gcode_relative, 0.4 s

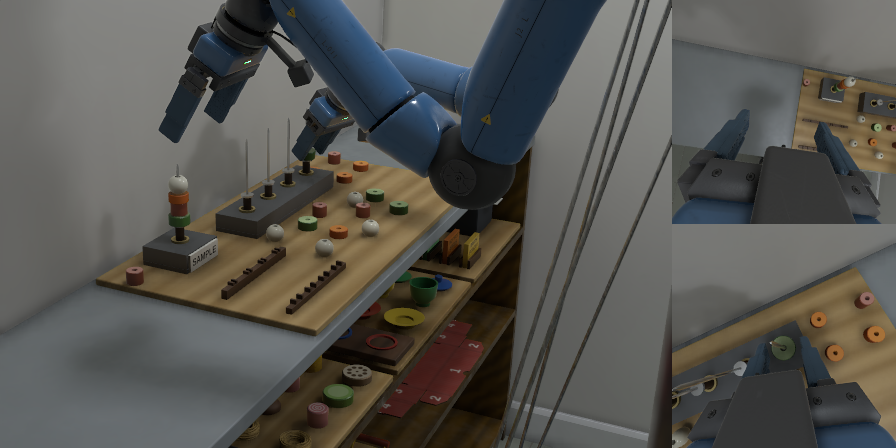R 550 -478 95, 51 -26 -82, -46 -89 0, 46. L 550 117 308, 49 -10 -87, -21 -98 0, 94. Base. Camera 108 1289 651, 20 -91 -36, -97 -22 2

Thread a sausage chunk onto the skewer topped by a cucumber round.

T1 G91 G1 X-38.8 Y-1.7 Z6.9 A0.0 B0.0 C-0.5 S33.5
